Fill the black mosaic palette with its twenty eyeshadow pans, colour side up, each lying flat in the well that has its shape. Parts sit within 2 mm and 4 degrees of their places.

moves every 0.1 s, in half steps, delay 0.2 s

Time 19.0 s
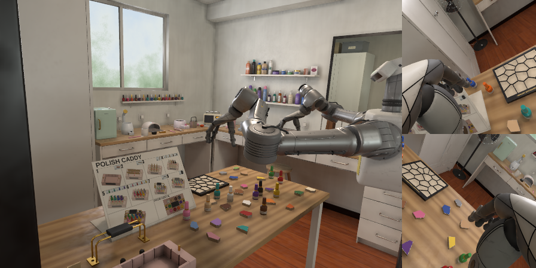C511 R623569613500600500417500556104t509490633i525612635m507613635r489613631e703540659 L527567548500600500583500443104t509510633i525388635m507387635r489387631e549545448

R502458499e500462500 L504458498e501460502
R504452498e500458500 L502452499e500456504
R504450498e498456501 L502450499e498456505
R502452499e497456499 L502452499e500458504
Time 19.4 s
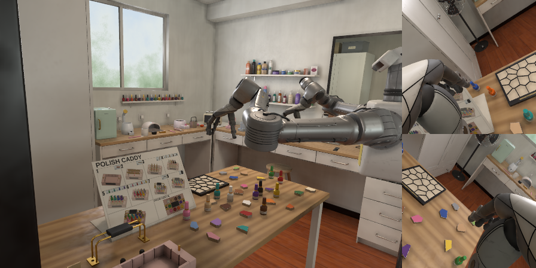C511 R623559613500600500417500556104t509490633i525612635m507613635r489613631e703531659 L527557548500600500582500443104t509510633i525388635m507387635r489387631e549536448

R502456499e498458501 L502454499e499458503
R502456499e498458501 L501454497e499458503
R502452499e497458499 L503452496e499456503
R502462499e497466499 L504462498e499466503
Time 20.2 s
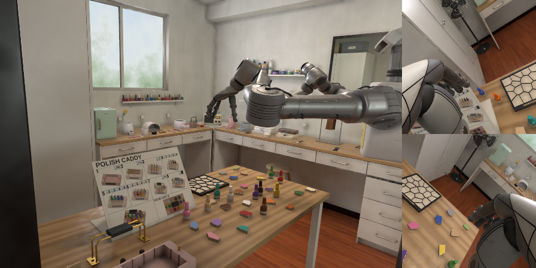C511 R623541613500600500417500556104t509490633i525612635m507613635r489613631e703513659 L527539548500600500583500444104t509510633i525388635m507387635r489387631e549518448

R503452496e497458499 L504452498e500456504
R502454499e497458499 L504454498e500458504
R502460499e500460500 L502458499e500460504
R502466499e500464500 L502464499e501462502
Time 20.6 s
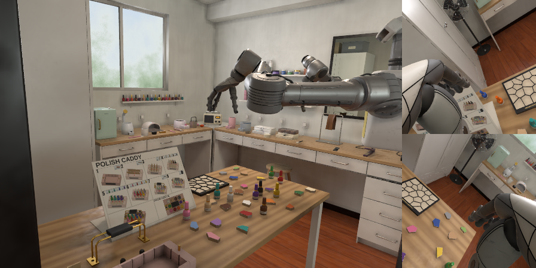C511 R623533613500600500417500556104t509490633i525612635m507613635r489613631e703503659 L527531548500600500582500443104t509510633i525388635m507387635r489387631e549508448

R504474498e500474500 L501474497e500472500
R504482498e498486501 L501482497e499486503
Re498494501 Le498494505
hold
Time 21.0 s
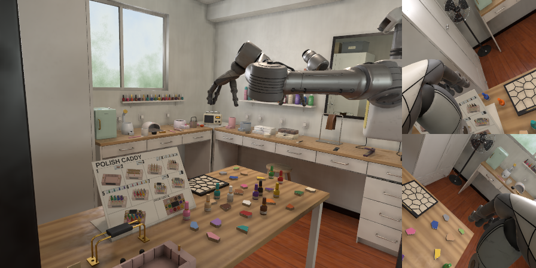C511 R623526613500600500417500556104t509490633i525612635m507613635r489613631e703495659 L527523548500600500582500443104t509510633i525388635m507387635r489387631e549500448

L504498498
hold
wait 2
B503503499
B510509496
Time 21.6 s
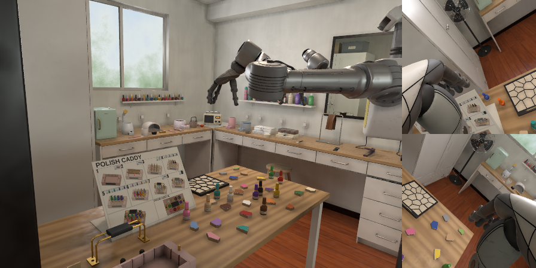C511 R623525613500600500417500556104t509490633i525612635m507613635r489613631e704494659 L527523548500600500582500443104t509510633i525388635m507387635r489387631e549499448

B518516493
B524523491
B531529489
B537534486
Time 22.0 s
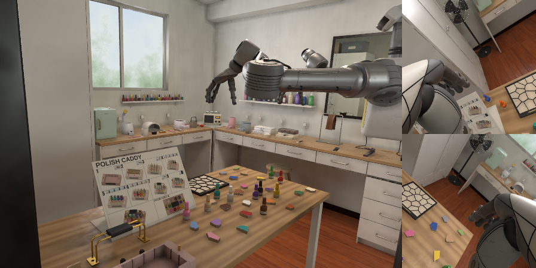C511 R620525613500600500418500557104t509490633i525612635m507613635r489613631e700494658 L524522550500600500582500443104t509510633i525388635m507387635r489387631e543499449

B542539484
B545542483
B548544482
B550545481
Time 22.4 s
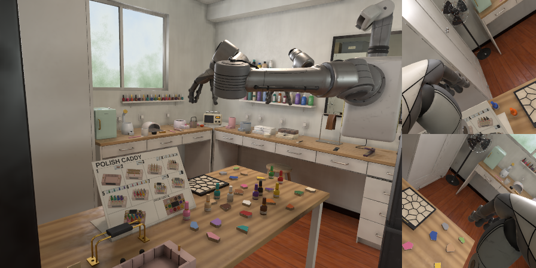C511 R602525613500600500420500561104t509490633i525612635m507613635r489613631e685494655 L503523553500600500579500439104t509510633i525388635m507387635r489387631e520499452

B550546481
B548544482
B546542483
B543540484
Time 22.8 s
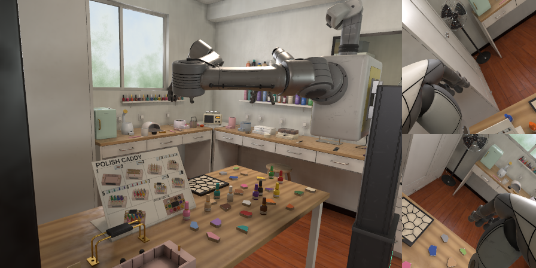C511 R580525614500600500424500565104t509490633i525612635m507613635r489613631e665494651 L477523560500600500576500435104t509510633i525388635m507387635r489387631e488499458

B539535485
B533530487
B526524490
B519518493
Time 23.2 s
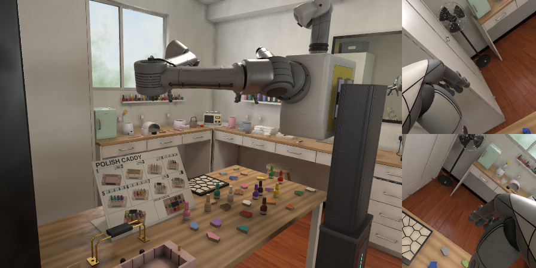C511 R560525616500600500427500569104t509490633i525612635m507613635r489613631e647494649 L455523567501600500573500431104t509510633i525388635m507387635r489387631e461499465

B511511496
hold
hold
hold
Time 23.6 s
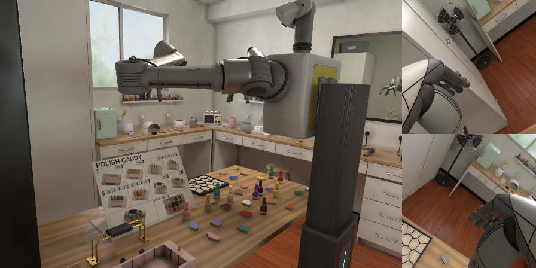C511 R550525618501600500429500570104t509490633i525612635m507613635r489613631e639494649 L444523571501600500571499430104t509510633i525388635m507387635r489387631e448499469

hold
R496500500
hold
hold
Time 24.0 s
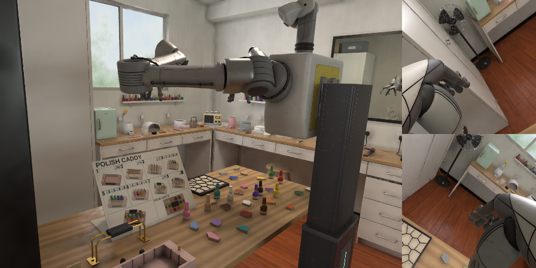C511 R552525617500600500429500570104t509490633i525612635m507613635r489613631e639494649 L446522571500600500571500429104t509510633i525388635m507387635r489387631e448499469

hold
hold
hold
hold
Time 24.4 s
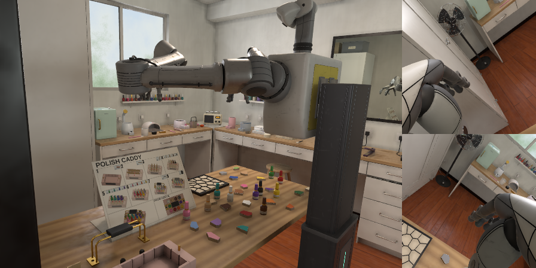C511 R551525617500600500429500570104t509490633i525612635m507613635r489613631e638494649 L445523571500600500571500429104t509510633i525388635m507387635r489387631e448499469

Le499470494
Le501438486
Le504426486
Le506432490
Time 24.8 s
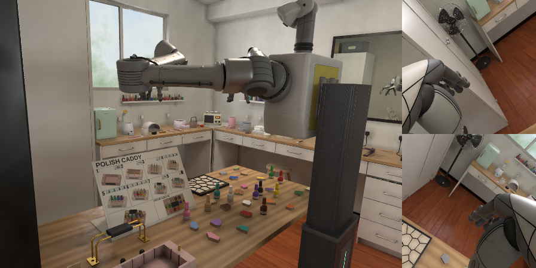C511 R551525618500600500429500570104t509490633i525612635m507613635r489613631e638494649 L445523572500600500571499429104t509510633i525388635m507387635r489387631e448496468

L504496498e508436493
Le510438497
Le510448497
hold
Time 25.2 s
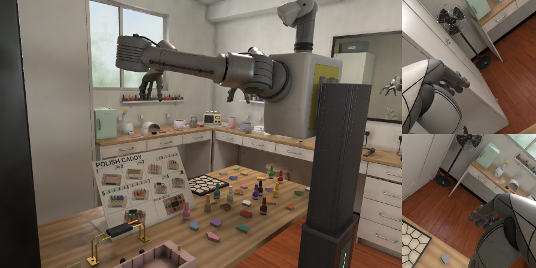C511 R551525617500600500429500570104t509490633i525612635m507613635r489613631e638494649 L445523571500600499571499430104t509510633i525388635m507387635r489387631e449481465

hold
hold
hold
Li499500500m500505500r500501500
Li496500500m499530495r499519501
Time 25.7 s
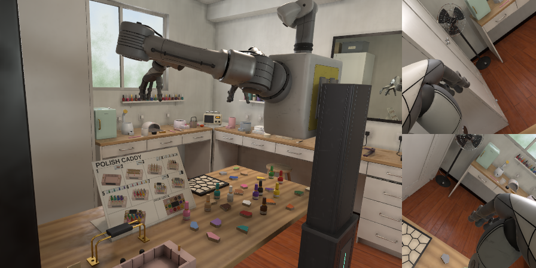C511 R551525617500600500429500570104t509490633i525612635m507613635r489613631e638494649 L445523572500600500571500430104t509510633i525388635m507387635r489387631e451474464

Li494500500m499557473r499551488
Li493500500m500554455r500565456
Lm501530454r501544446
Lm501509477r502517459
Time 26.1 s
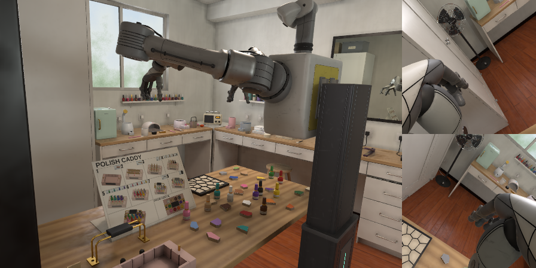C511 R551525618500600500429500570104t509490633i525612635m507613635r489613631e638494649 L445523572500600500571500430082t509510633i520388635m506435619r488427626e451474464

Lm501503492r501502484
Lm500501496r501501493
Lr500499496
hold
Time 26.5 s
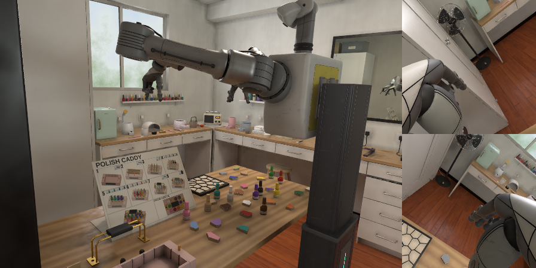C511 R551525617500600500429500570104t509490633i525612635m507613635r489613631e638494649 L445523572500600500571500430073t509510633i517388634m507453584r489457575e451474464

Lm500500499
hold
L503498496t501497501i500503501
R510498510 L497504481t501494501i500509502
R520498528 L488514461500502500500t502491500i500512501
R531498545 L482522437500506500500t502490500i500512500
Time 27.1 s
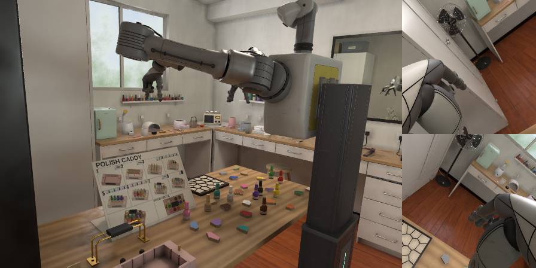C511 R551525618500600500429500570104t509490633i525612635m507613635r489613631e638494649 L445523571500600500571500430073t509510633i517388634m507453580r489456572e451474463

R543498558501500502500 L476530419500510500500t502490500i500510500
R549498569 L471536409500514500500t502490500i500510500
R553498576 L468538404500518500500t502490500i500510500e530498409
R553498580501500502500 L467540402500520500500t502490500i500511500
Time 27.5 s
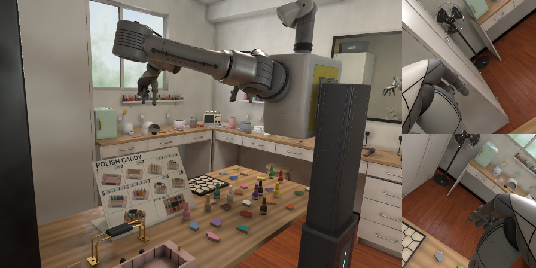C511 R557525627500600500429500570104t509490633i525612635m507613635r489613631e653492646 L440528560500600500568500427053t511497634i517404635m507453580r489456572e452476450

R554498582504500503500 L470540403502520499500t502489500i500510500
R552500579 L477544403502520499500t502490500i500505500
R548500572501502502500 L486548403500522500500t500501500
R540498560501502502500 L505556409500526500500t500493499i501512498m500500498r500500498
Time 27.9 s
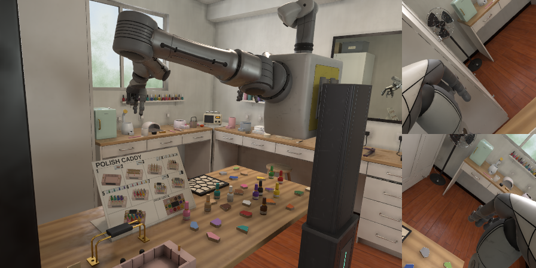C511 R569525644499600501429499570104t509490633i525612635m506613635r489613631e674486636 L433537539500600500556500417033t513484634i517417636m507453580r489456572e460475429

R530498547 L525562416500526500500t500502500i500502500m500499500r500500499
R520500528 L546564429500526500500t500498500i499499500m500500501
L562566443500528500500t500500501m500500501r500500501
L574564455500528500500t500498500
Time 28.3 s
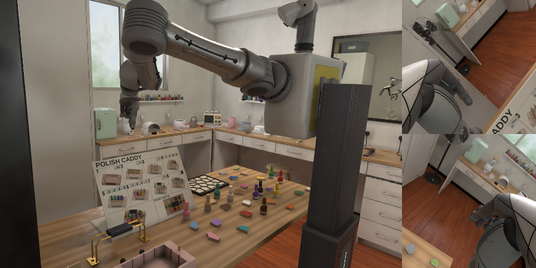C511 R578525658498600501429498570104t509490633i525612635m506613635r489613631e684478629 L433549519499600501540501408023t514478634i517426635m507453579r489456570e469473415

R502498499 L582564462499528498500
L586562466501530497500
L586562469501530497500
L587562471500530500500
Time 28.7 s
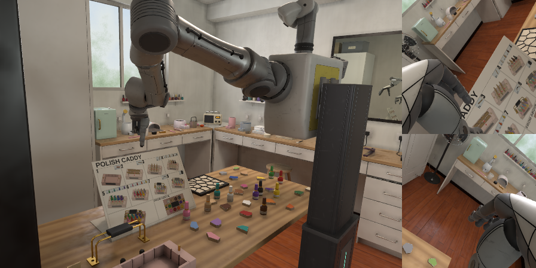C511 R579525659498600502429498570104t509490633i525612635m506613635r489613631e684477628 L448563508499600501519501402025t514478634i516421635m507453580r489456571e475472408

L588564470500530500500
L587564468501528497500
L588562470501528497500
L588562470501528497500
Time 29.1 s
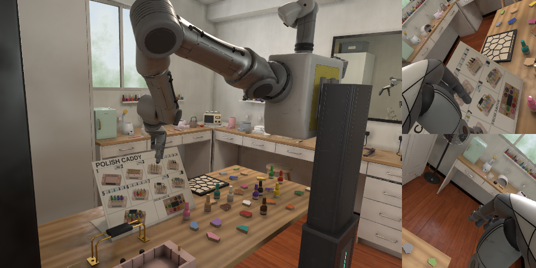C511 R579525659498600502429498571104t509490633i525612635m506613635r489613631e684477628 L466577501499600501496501400025t514478634i516421635m507453580r489456571e476474406

L587564468501528497500
L587566468500526500500
L589566467500526500500
L586566466501524497500
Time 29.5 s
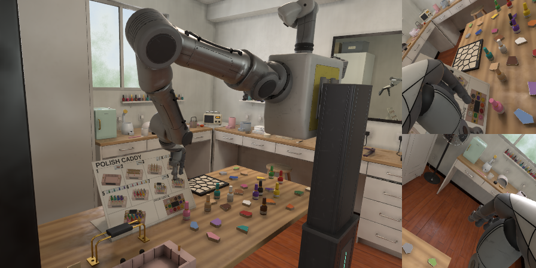C511 R579525659498600502429498571104t509490633i525612635m506613635r489613631e684477628 L484590494500600502475502403025t514478634i516421635m507453580r489456571e474481406

L583566468501524497500
L578572471499522498500
L572578474500520500500
L558584477500516500500
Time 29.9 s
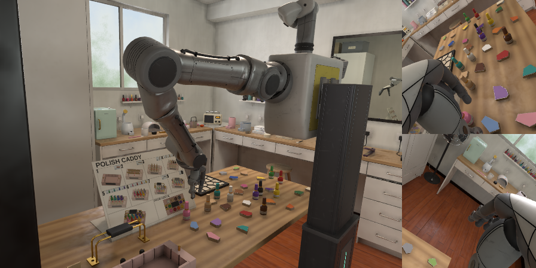C511 R579525659498600502429498571104t509490633i525612635m506613635r489613631e684478628 L502605487501600502457502410025t514478634i516421635m507453580r489456571e474496403

L545588482499514498500
L530580488499512498500
L515564494500510500500
L505538497
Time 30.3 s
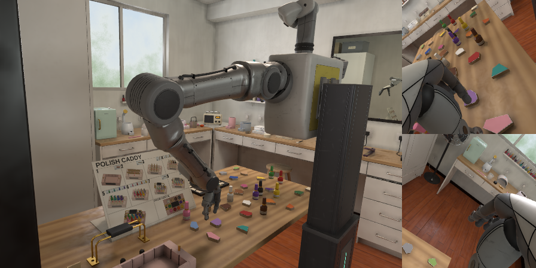C511 R579525659498600502429498571104t509490633i525612635m506613635r489613631e684478628 L515623482501600502446502416025t514478634i516421635m507453580r489456571e476514403

L504514498
hold
hold
hold
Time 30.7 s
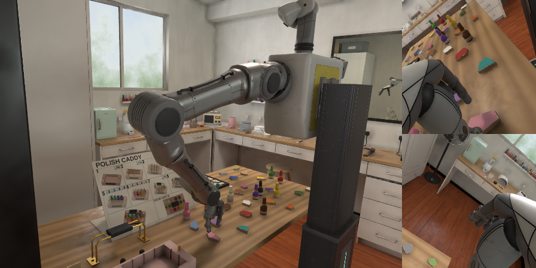C511 R579525659498600502429498571104t509490633i525612635m506613635r489613631e684478628 L517633481502600502442503418025t514478634i516421635m507453580r489456571e476522405

hold
R501498497
R503498496 L501498497
hold
R503498496
hold
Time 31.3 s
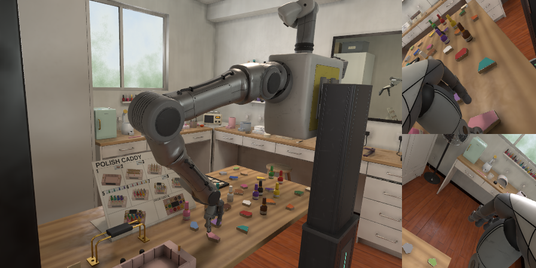C511 R579525659498600502429498571104t509490633i525612635m506613635r489613631e684477628 L517633481501600502442502418025t514478634i516421635m507453580r489456571e476522405

hold
L500510500
L500522500
L500530500
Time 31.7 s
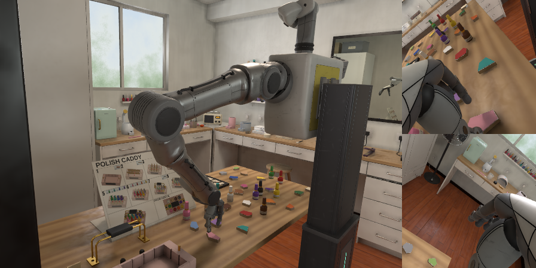C511 R579525659498600502429498571104t509490633i525612635m506613635r489613631e684477628 L517633481501600502442502418025t514478634i516421635m507453580r489456571e476522405

L500534500
L499530498
L499522498
L502512499
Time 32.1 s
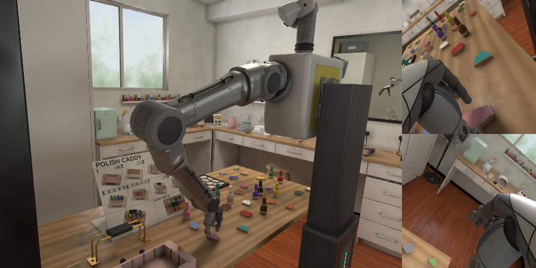C511 R579525659498600502429498571104t509490633i525612635m506613635r489613631e684477628 L517640481502600502442502418025t514478634i516421635m507453580r489456571e477527406

hold
hold
Lt500499500i500501500
Lt501496500i500505500
hold
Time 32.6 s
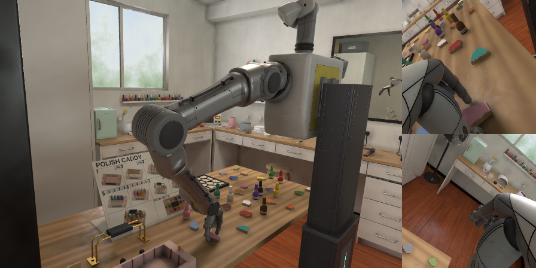C511 R579525659498600502429498571104t509490633i525612635m506613635r489613631e684477628 L517642481501600502442502418025t514478634i516421635m507453580r489456571e478530406

Lt501496500i500505500
Lt501497500i500505500
Lt501497500i500505500
Lt501497500i500505500
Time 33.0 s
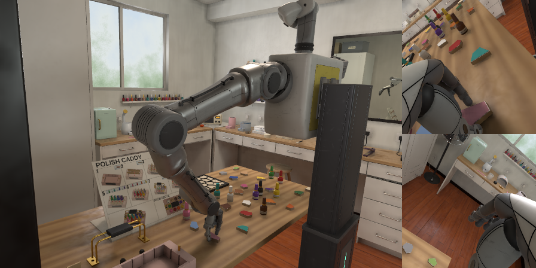C511 R579525659498600502429498571104t509490633i525612635m506613635r489613631e684477628 L517642481501600502442502418018t515474634i516426635m507453580r489456571e478530406

Lt500497500i500505500
Lt500498500i500504499
Lt500493499i501508498m500500498r500500498
Lt501488497i502511496m500500496r500500497
Lt501488497i502511497r500500497
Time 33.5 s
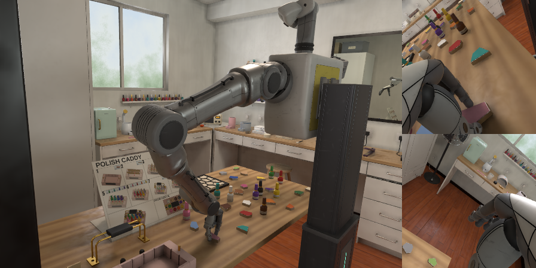C511 R579525659498600502429498571104t509490633i525612635m506613635r489613631e684477628 L517642482501600502442502418015t515472634i516430636m507453580r489456571e478530406

Lt501486496i502513496m500500497r500500497
Lt501486497m500500497r500500497
Lt501486497m500500497r500500497
Lt501486496i501514496m500500497r500500497
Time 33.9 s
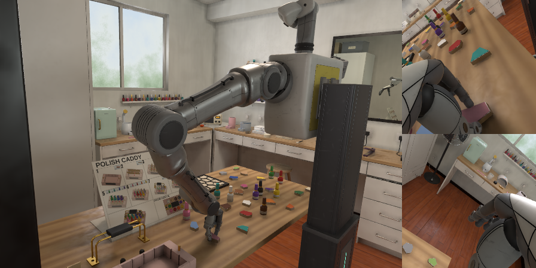C511 R579525659498600502429498571104t509490633i525612635m506613635r489613631e684477628 L517642481501600502442502418013t515471634i517431635m507453576r489456568e478530406

Lt501486496m500500497r500499497
L502496499t501485496i502514496m500500497r500499497
L500474500502498499500t501486496m500500497r500499497
L500450500502496499500t501486496m500499497r500499498
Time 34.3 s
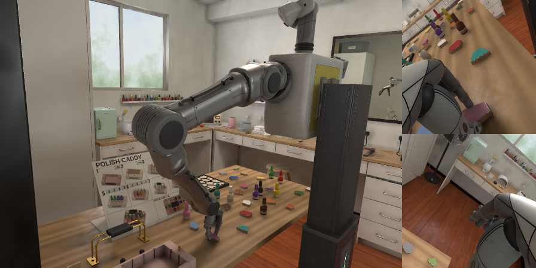C511 R579525659498600502429498571104t509490633i525612635m506613635r489613631e684477628 L517642481501600502442502418013t515471634i516431635m507453572r489456564e478530406

L500428509500492500500t501486497
L501414522500488500500t501486497m500499498r500498499e489446492
L504416545500482500500t501486497
L503428569500478500500t501485496
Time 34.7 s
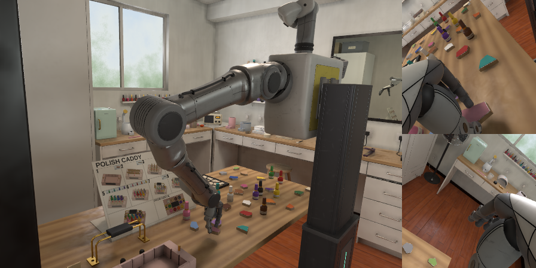C511 R579525659498600502429498571104t509490633i525612635m506613635r489613631e684477628 L517632483502600502445503416013t515471634i517431635m507452569r489455561e477523404

L502448588500476500500t501485496
L502468599500474500500t501485496
L503484606500474500500t501485496
L504494607503472501500t501485496
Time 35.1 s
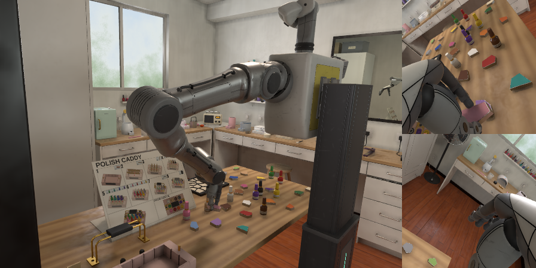C511 R579525659498600502429498571104t509490633i525612635m506613635r489613631e684477628 L518617497501600502459502409013t515471634i517431635m507452567r489453560e475521407

L504498607503472501500t501485496e498598572
L503498606501472502500t501485496
L502498608501472502500t501485496
L502498608501474502500t501485496
